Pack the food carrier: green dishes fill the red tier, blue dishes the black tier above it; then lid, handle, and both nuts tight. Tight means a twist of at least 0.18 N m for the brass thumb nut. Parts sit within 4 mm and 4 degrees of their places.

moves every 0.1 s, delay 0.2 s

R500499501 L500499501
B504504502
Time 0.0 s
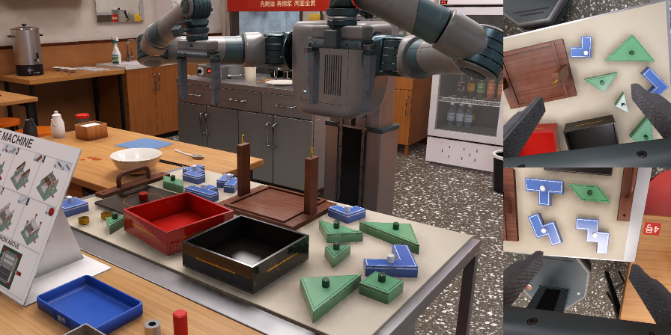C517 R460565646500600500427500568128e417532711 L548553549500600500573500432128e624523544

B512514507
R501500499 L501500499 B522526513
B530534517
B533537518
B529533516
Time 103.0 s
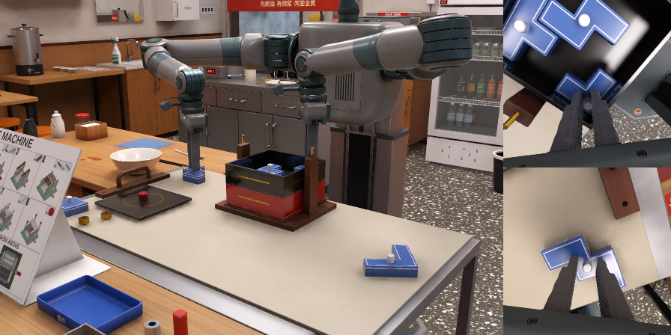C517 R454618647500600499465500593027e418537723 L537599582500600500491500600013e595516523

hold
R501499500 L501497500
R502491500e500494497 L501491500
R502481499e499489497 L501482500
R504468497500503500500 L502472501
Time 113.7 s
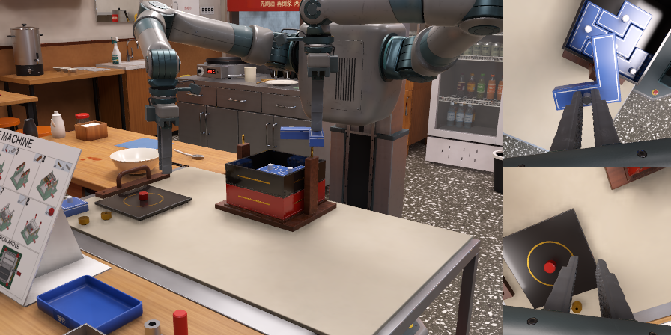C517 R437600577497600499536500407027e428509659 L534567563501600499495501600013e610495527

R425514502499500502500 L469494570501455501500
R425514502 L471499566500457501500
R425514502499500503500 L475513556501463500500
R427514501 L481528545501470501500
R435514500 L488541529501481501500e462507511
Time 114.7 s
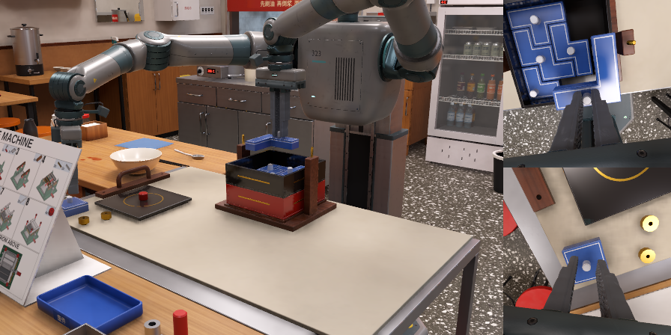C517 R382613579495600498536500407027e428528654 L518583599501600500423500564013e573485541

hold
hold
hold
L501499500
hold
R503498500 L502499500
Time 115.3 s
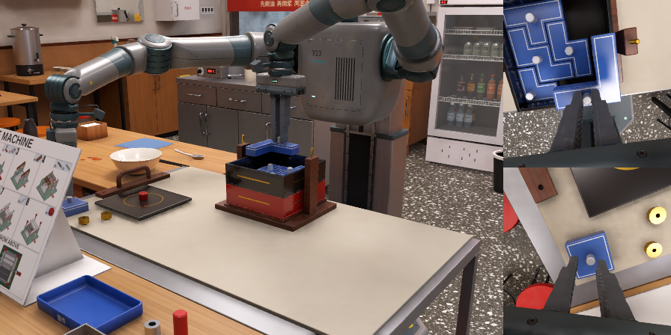C517 R380614578494600497536500407027e429530652 L518585599500600500423500564013e572487541

R504498499 L502500499
hold
hold
L502499500
hold
hold
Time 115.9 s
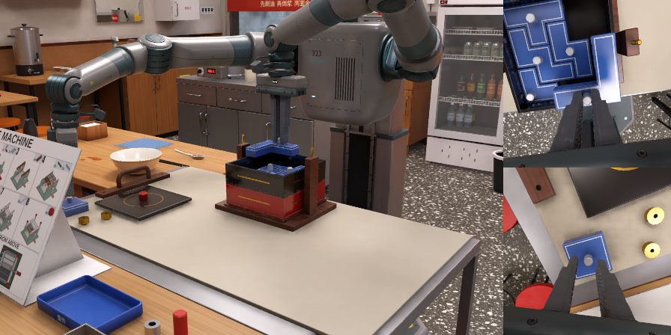C517 R380613578494600497536500407027e429530652 L518586598500600500423500564013e572487541

R503500500 L502499500
R504503500 L502500500
R504510500500499500500 L502502500
R503514501 L502505500
R502512501 L502512500
L501519501
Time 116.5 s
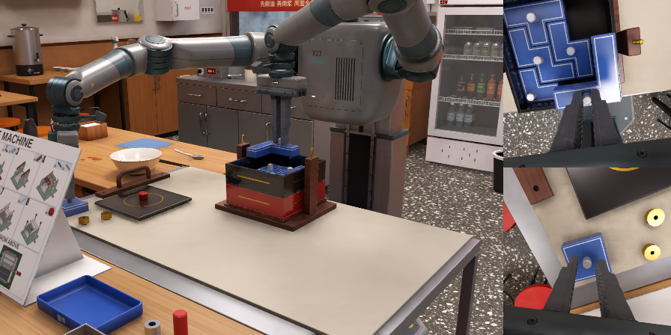C517 R381617578494600497537500407027e429532651 L519587598500600500423500564013e572488540

L501519501
L502515500
L502513500
R502498501 L502514500
L501515500
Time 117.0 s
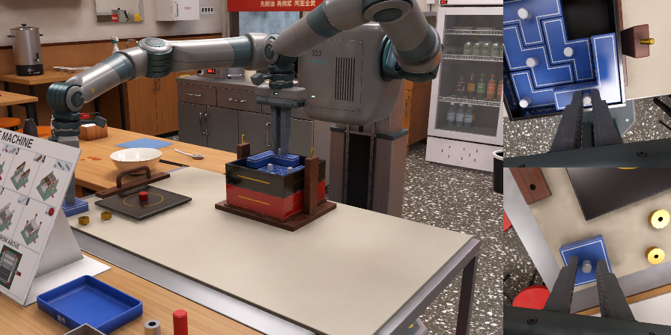C517 R381618578494600497537500407027e429533651 L519594598500600500423500564013e569493539

L501513500e496508499
L501508500
hold
L502499501
hold
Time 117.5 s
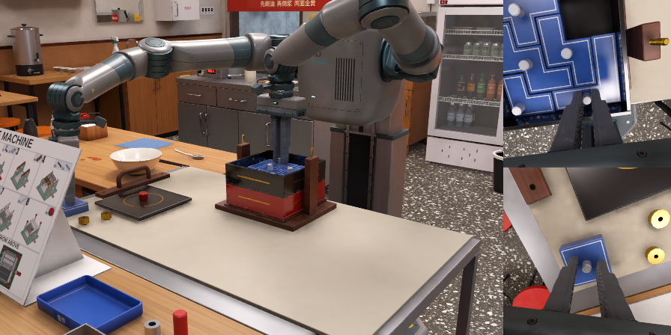C517 R381618577494600497537500407027e429533651 L518599598500600500423500564013e567495539

hold
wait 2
R502499501500500501473 L501499500500500500515
L501498500500500500506
hold
R502498500 L502497500
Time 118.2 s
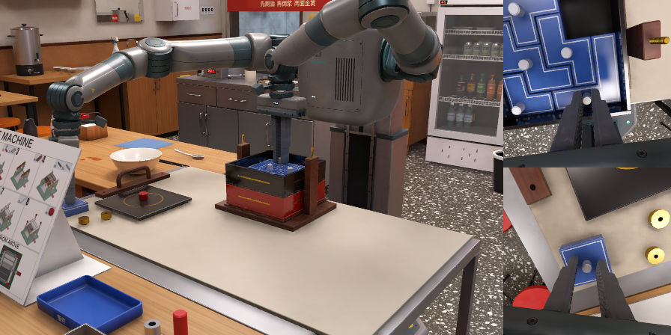C517 R381618578493600497537500407013e429533651 L519599598500600500423500564028e567495539

R502490500 L502491500
R503480500 L502483501
R506466501 L501473501
R510459502 L502468501
R509468501 L501475500
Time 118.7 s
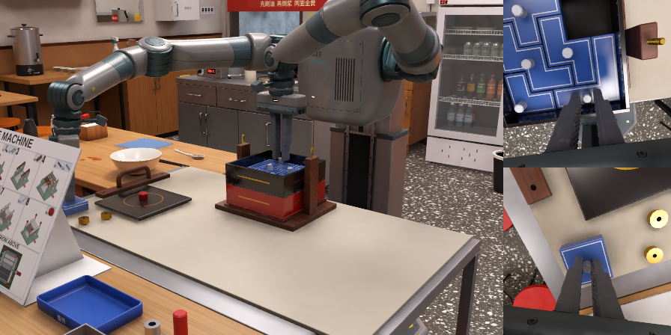C517 R381615577493600497537500407013e428530653 L519596598500600500423500564019e569492540

R506482501 L502486500
L501496500
hold
hold
hold
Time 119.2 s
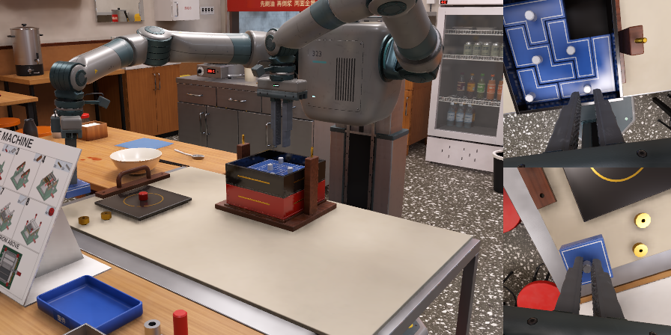C517 R383606578493600497537500407013e428525654 L519588598500600500423500564019e572489540

hold
R502497502
L502499500
hold
L502499501
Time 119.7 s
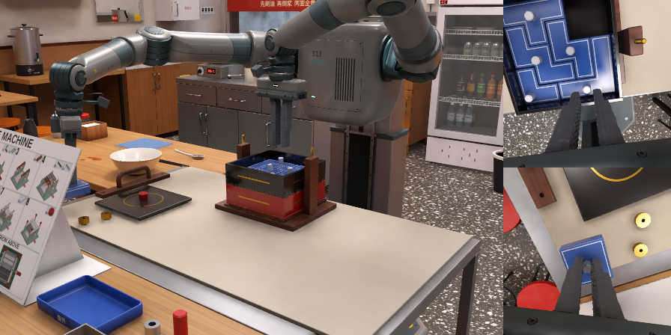C517 R383606578493600497537500407013e428525654 L519588598500600500423500564019e571489540

hold
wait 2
R513494501 L506498495
R526489501 L511496489
R544482501500499500500e496479514 L521492478
R559477501e497474514 L530490468
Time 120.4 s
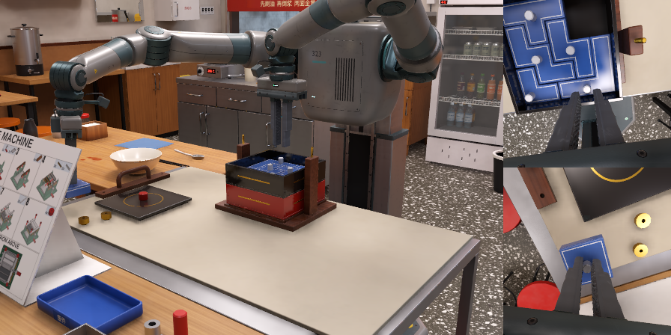C517 R385605578493600497537500407013e427523657 L519588598501600500423500564019e573489539

R570474502500499499500e499471513 L540490457
R576472502501499499500e502471509 L546492448e574506477
R578472502501498499500e505473504 L550494443e582510479
R579471501e507474499 L551495442e585514483
R580472502e509475495 L553497442e585519488
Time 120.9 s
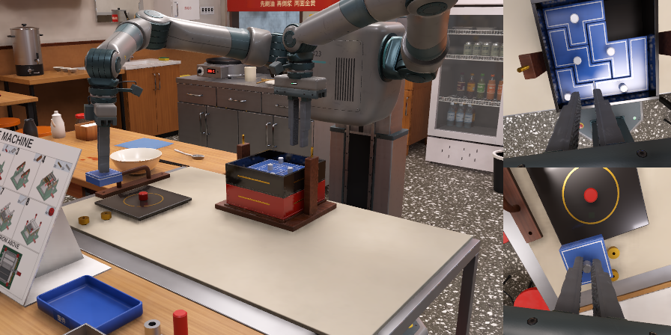C517 R408597578492600497538500407013e426512663 L531585583500600500423500564019e593489532

R580471502500499499500e512474491 L552499442e583522493
R579471502500498499500e515475487 L552501441e580525498
R578471502e517475483 L552502441e575526504
R579472502e520475479 L551502441499499500500e571527509
R579472502501499499500e523475477 L550502443e564526511
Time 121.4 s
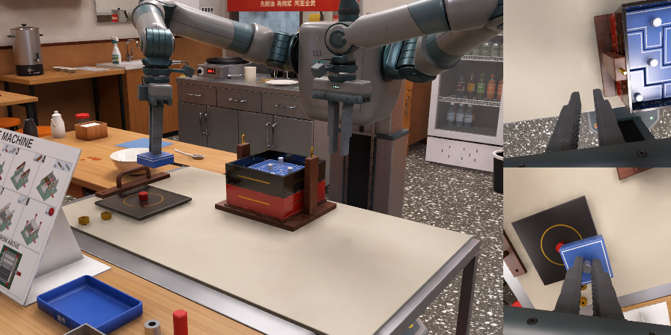C517 R445584578492600496540500408013e431498661 L555584555499600501423499564019e637500527

R579472502501498499500e526475474 L546501447e553524512
R577474502e529476473 L540501455499500499500e541520511
R573484502 L529500467e526514508
R566497502500499499500 L519500478
R552517502 L509499488
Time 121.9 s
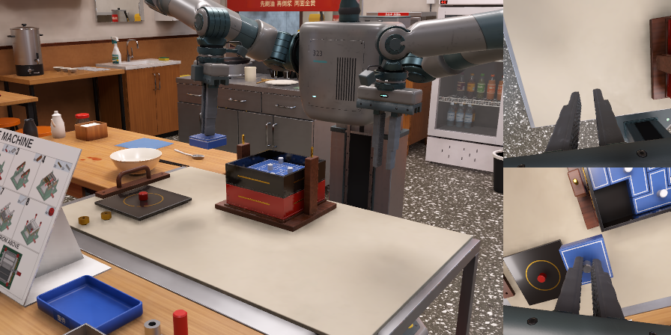C517 R478573578493600497542500409013e442486651 L575585532499600501423498563019e661510532

R537531502
R521534502
R509527502
R502515502
hold
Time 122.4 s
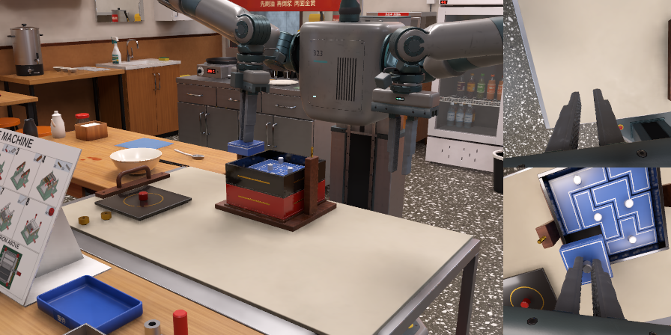C517 R496581578493600497543500410013e448488642 L578585527500600500423499563019e663511533

hold
hold
hold
hold
hold
hold
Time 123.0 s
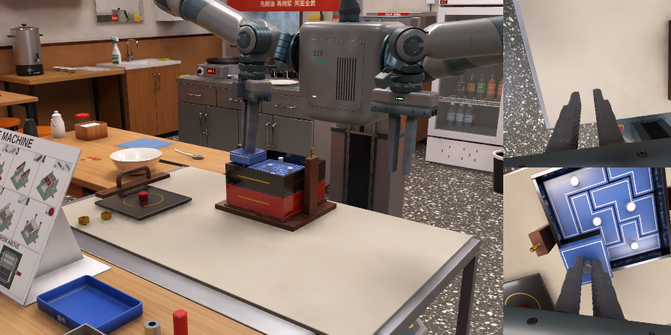C517 R497585578494600497543500410013e447490640 L578585527500600500423500563019e663511533

R499500502 L498498502
R498500502
hold
R499499501
L500499502
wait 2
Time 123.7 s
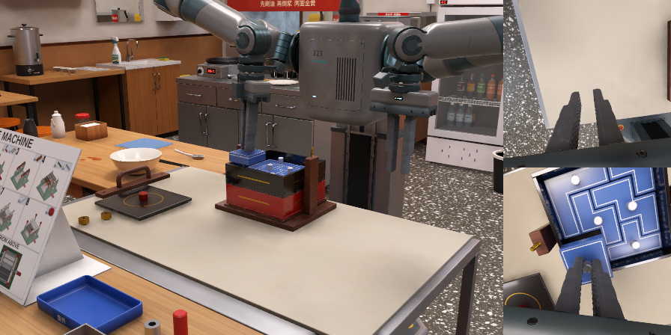C517 R496585578494600497543500410013e447490641 L578585527500600500423500563019e663510532

R500502502500499500500
R500507502
R500517502
R500522501
R500521501
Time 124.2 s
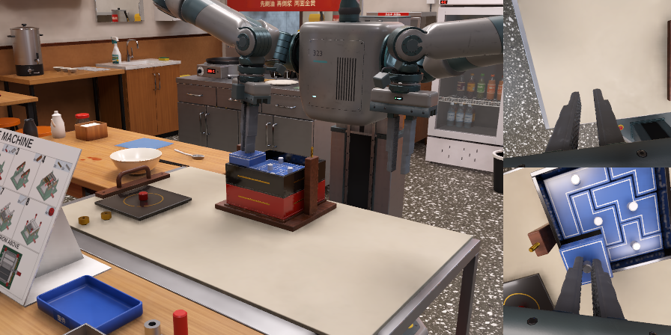C517 R496588578494600497544500410013e447492640 L578585527500600500423500563019e663511533

R500515501
R500513502
R500514502
R500514502
R500512501
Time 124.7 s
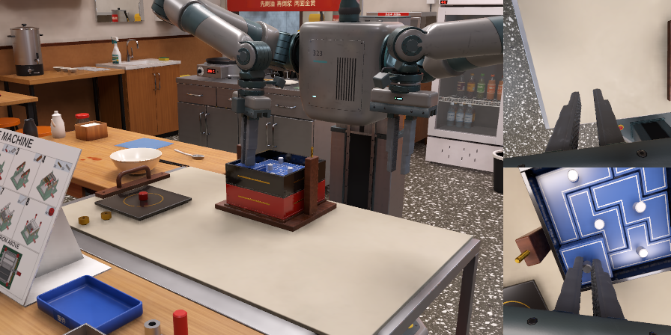C517 R496596578494600497544500410013e446497637 L578585527500600500423500563019e663510533

hold
hold
hold
hold
R500499501500500500515
R500499501500500500506
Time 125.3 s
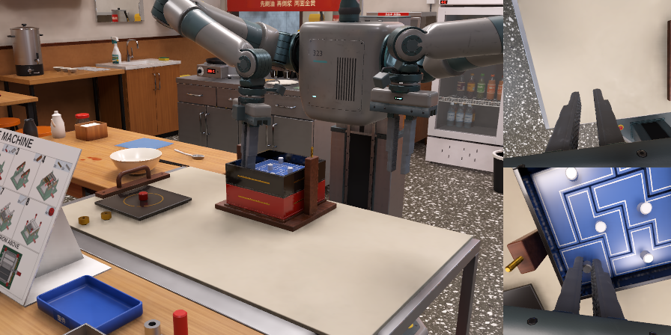C517 R496599578494600497544500410013e446498637 L578585527500600500423500563019e663510533

hold
R500498502
R500493502
R499485502
R495472502499499500500e500484510
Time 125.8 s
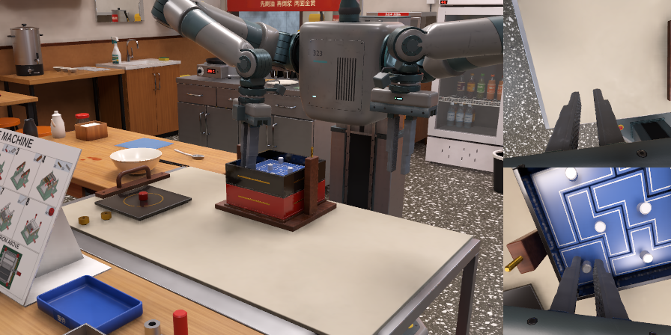C517 R496599578494600497544500410019e446498637 L578585527500600500423500563019e663511533

R487462503500498500500
R472462505500495500500
R458471507501493499500
R445492510501490498500
R438512510501489498500
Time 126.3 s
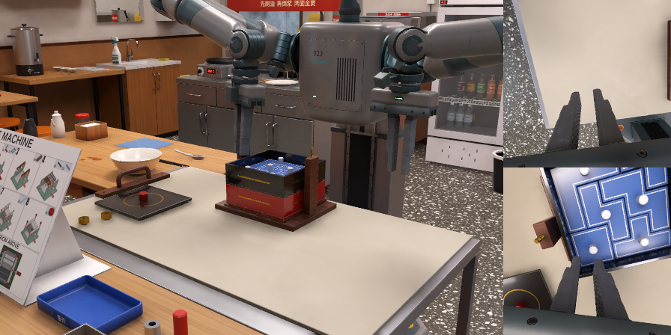C517 R489585579494600497548500412019e443492645 L578585527500600500423500563019e663511533

R433528511501488498500
R432534511501488499500e472532529
R431536511501488499500e476530527
R431536511501488500500e479531525
R431536511501488499500e481533523
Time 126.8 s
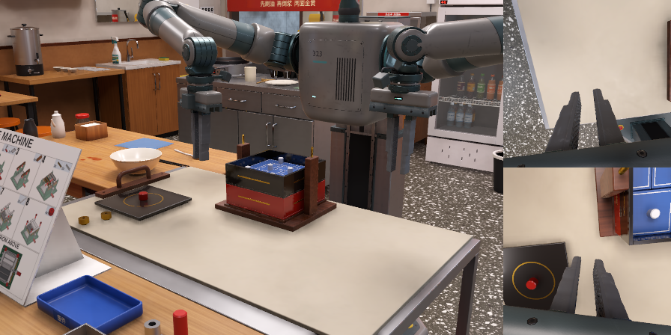C517 R463594583498600498561500421019e432501657 L578585527500600500423500563019e663511533

R432536512501488499500e484533519
R438533510501489499500
R447530509500490500500
R462523506500493501500
R475516505500495501500
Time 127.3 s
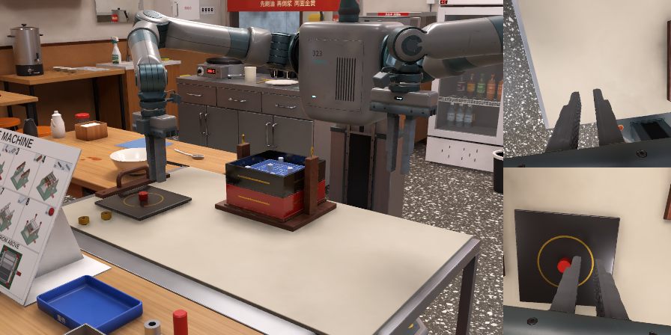C517 R433611588501600500575500434019e423516668 L578585527500600500423500563019e663511533

R487508503
hold
hold
hold
R501500501500500500521
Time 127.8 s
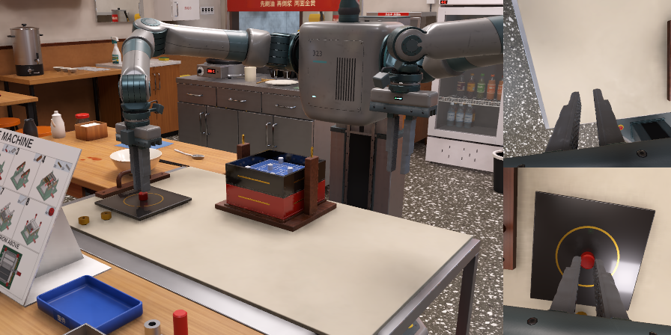C517 R426615589500600500578500437019e422520669 L578585527500600500423500563019e663511533

R501501501
R501504502
R501508502
R501513502
R501517502
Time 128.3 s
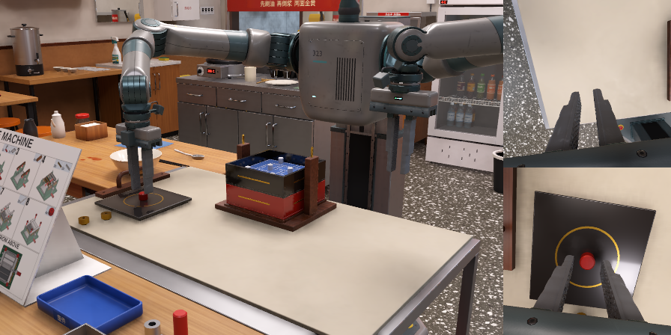C517 R426616589500600500578500437040e422520669 L578585527500600500423500563019e663511533

R501513501
R500507501499500500500
hold
hold
hold
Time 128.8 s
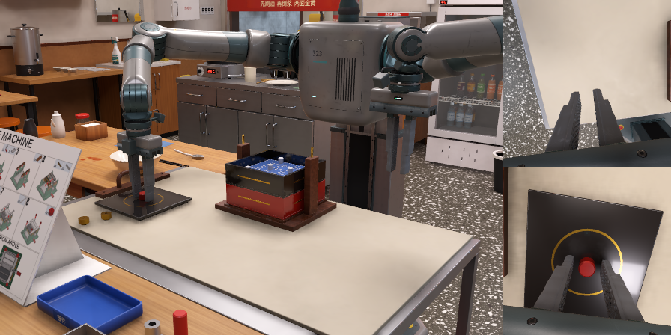C517 R426621589500600500578500437040e422523669 L578585527500600500423500563019e663511533

R501499501500500500460
R501500501
hold
R500499501
R500491501
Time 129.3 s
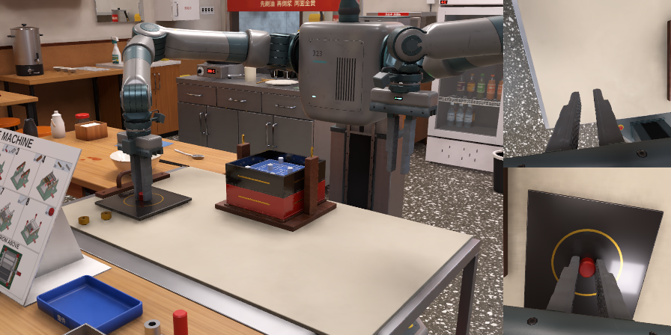C517 R426621589500600500578500437023e422523669 L578585527500600500423500563019e663511533

R501481501
R504467501
R508460501e503477501
R507467501e503481499
R504481500e502491498
Re501499497
